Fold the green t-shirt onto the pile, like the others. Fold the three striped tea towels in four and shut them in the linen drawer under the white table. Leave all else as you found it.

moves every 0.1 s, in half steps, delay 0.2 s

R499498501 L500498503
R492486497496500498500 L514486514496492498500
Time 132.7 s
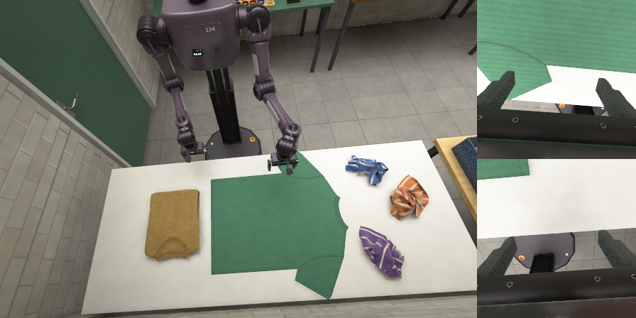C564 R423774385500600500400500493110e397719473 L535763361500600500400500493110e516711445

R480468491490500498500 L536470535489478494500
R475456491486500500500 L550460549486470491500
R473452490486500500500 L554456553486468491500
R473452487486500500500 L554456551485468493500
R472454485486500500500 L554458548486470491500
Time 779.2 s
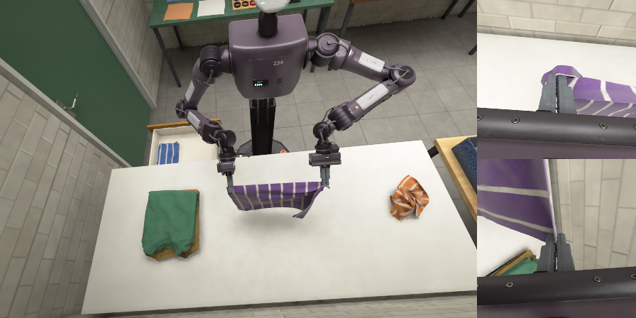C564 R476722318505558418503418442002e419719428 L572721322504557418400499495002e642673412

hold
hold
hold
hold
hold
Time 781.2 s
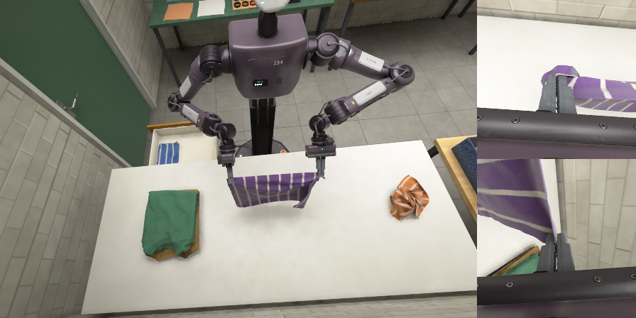C564 R476724329504558419503419442002e410713433 L570728336504563423400500495002e643674414

R499530496508500500500 L500540497508500500500e495506489
R500530494508500500500 L503540492508500500500e495502486
R500526477507500502500 L503532472508500500500e489508480
R499526459507500502500 L502522453507500502500
R501524449506500500500 L503520445506500500500
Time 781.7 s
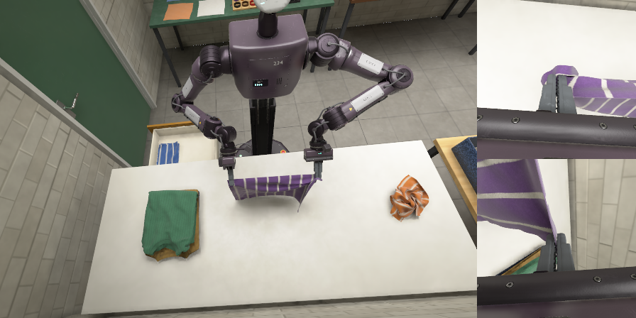C564 R476732328504564423503423436002e414716435 L570738336504569428400500495002e642676413

R503524448506500500500 L504520444506500500500
R501524449506500500500 L504520444506500500500
R500522450506500500500 L504518444506500500500
R501524452506500500500 L504518444506500500500
R502528451506500500500 L505522445506500500500e474506464
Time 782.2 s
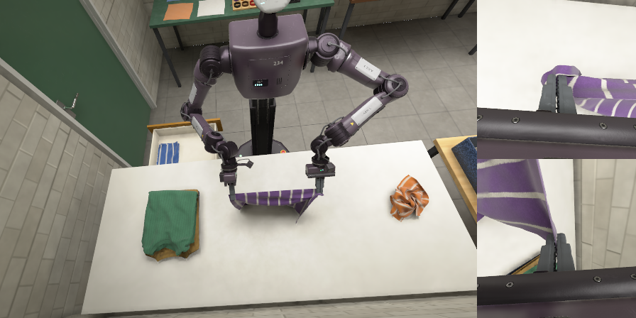C564 R477739314504569427503427432002e424723426 L571745320504574433400500495002e637680406

R501530449507500502500 L504524446506500500500e472504463
R501532449 L503522445506500500500
R501530449504500502500 L504522444504500499500
R500530450506500500500 L504522446504500499500
R501532455506500500500 L504526452504500502500
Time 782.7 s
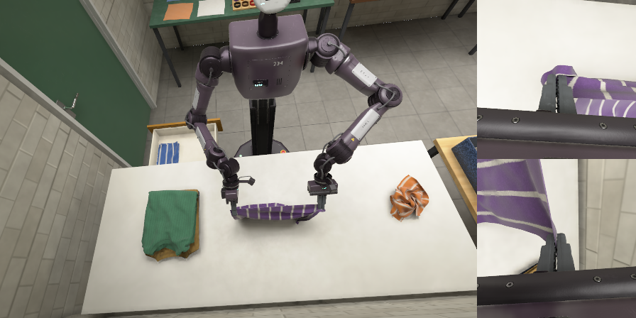C564 R478748299503573431504431428002e431724414 L572752304503578437400500495002e630682397

R499534459 L504528458
R499534462501500501500 L504530460501500499500
R499534462503500500500 L502530462503500500500
R499534462503500500500 L502530462503500500500
R501532463 L502528462e461502471
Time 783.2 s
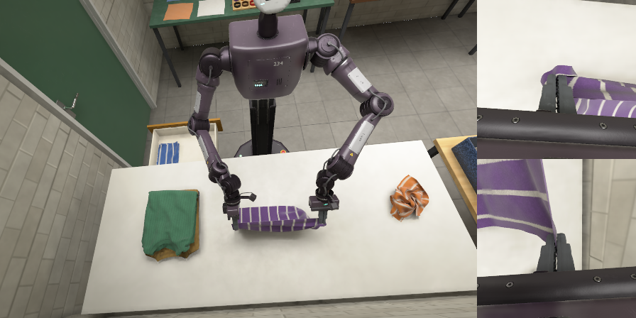C564 R478758287503575434504434425002e436721404 L573760292503580440400501495002e622685390

R499518479501500501500 L500516477500500500500e472500480
hold
L501496504
R498496504
hold
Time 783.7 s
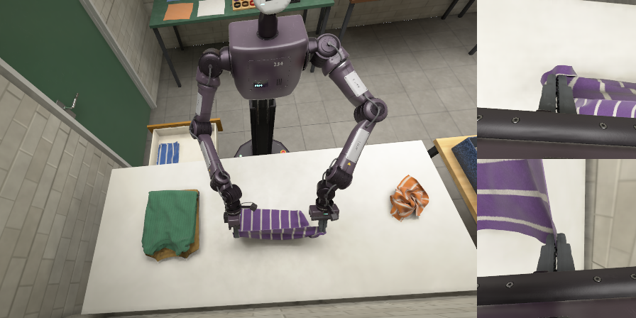C564 R479763280503576436504436424002e439719398 L573766285503581441400500495002e616687385

hold
hold
hold
hold
hold
